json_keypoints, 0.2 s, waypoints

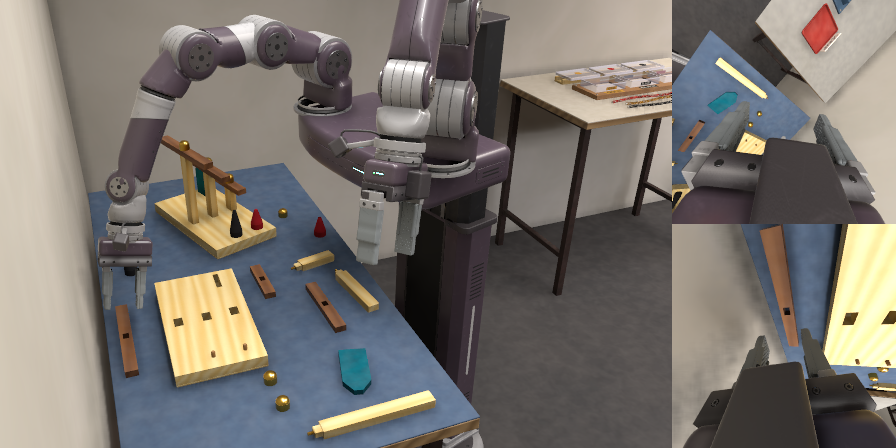R 590 -100 91, 27 25 -93, -94 26 -21, 48. L 349 394 361, 27 19 -94, 89 31 32, 94. Base. Camera 870 1016 845, -50 -72 -48, -82 58 -1
{"right": {"points": [556.7, -129.6, 202.9, 621.5, -109.0, 98.4, 557.6, -91.4, 84.3]}, "left": {"points": [316.3, 370.2, 474.3, 400.2, 411.3, 379.8, 298.3, 375.9, 342.8]}, "base": [0.0, 0.0, 0.000]}

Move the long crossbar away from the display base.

{"right": {"points": [557.2, -129.4, 200.6, 621.9, -108.7, 96.0, 558.0, -91.2, 81.9]}, "left": {"points": [316.5, 370.3, 474.2, 400.3, 411.4, 379.6, 298.4, 376.0, 342.7]}}
